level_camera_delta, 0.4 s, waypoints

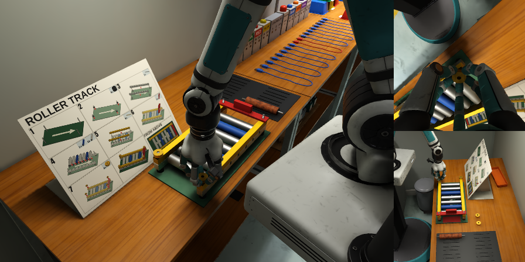R 9 580 528, 0 100 0, -76 0 65, 22, tips 0 -20 147, 19 -5 147, 11 15 146, -11 15 147, -19 -5 146. Base. Camera 662, -1 63 78, 100 1 0

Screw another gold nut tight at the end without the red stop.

R502500499499600500485t500511494i485503493m490487491r510487491l515501492 B500500500
